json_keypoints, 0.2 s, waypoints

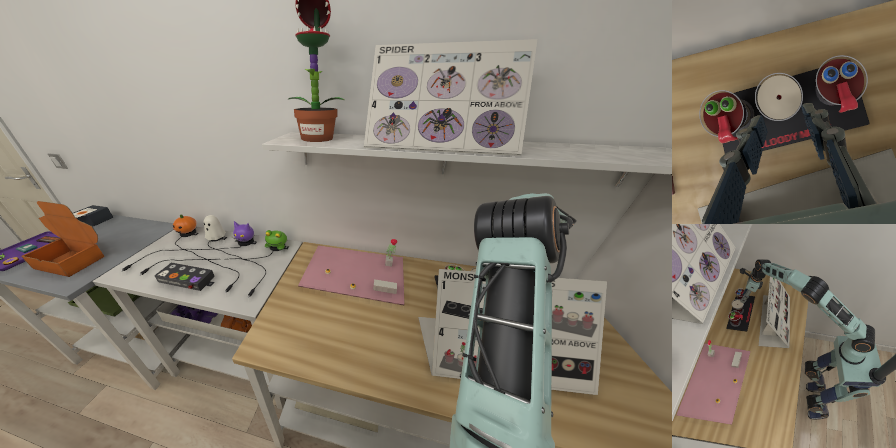R 650 -359 158, 40 -5 -91, -11 -99 0, 48. Base. Head 5 31. Camera 10 143 697, 85 7 -52, 9 -100 0
{"arm": {"points": [602.2, -353.4, 267.9, 654.2, -325.4, 158.1, 646.6, -392.8, 158.2]}, "base": [0.0, 0.0, 0.000], "head": [0.086, 0.543]}

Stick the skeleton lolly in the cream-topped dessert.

{"arm": {"points": [615.3, -304.2, 278.6, 672.1, -276.7, 171.1, 664.4, -344.1, 171.2]}, "base": [0.0, -0.1, 0.000], "head": [0.085, 0.541]}
